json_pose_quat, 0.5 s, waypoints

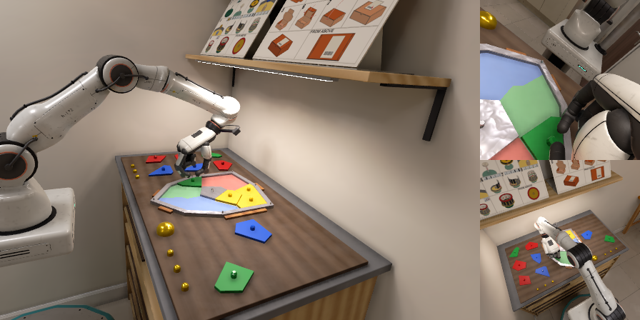R 584 79 41, -4 0 -100, -100 -4 4, 7, tips 25 45 154, 26 84 157, 9 63 89, -14 61 80, -31 59 72. Base. Camera 254 -886 482, 46 83 -33, 89 -45 9
{"arm": {"position": [0.584, 0.079, 0.041], "rotation": [0.012, 0.721, -0.692, -0.015], "gripper": 0.007, "thumb": [0.025, 0.045, 0.154], "index": [0.026, 0.084, 0.157], "middle": [0.009, 0.063, 0.089], "ring": [-0.014, 0.061, 0.080], "little": [-0.031, 0.059, 0.072]}, "base": [0.000, 0.000, 0.000]}

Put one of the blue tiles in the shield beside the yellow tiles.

{"arm": {"position": [0.611, 0.150, 0.052], "rotation": [0.016, 0.871, -0.491, -0.010], "gripper": 0.013, "thumb": [0.025, 0.042, 0.154], "index": [0.025, 0.091, 0.157], "middle": [0.008, 0.062, 0.105], "ring": [-0.014, 0.056, 0.091], "little": [-0.030, 0.056, 0.084]}}
